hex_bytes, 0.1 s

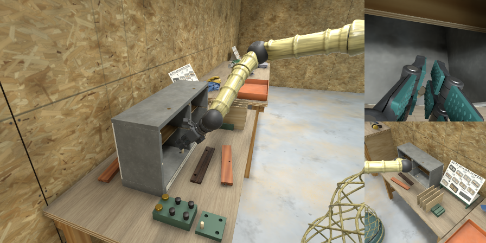R -12 521 875, -58 72 38, 55 0 84, 10. Base. Camera 632, -1 42 91, 100 1 0

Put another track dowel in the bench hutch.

83184B8647E580A818FFF800800800
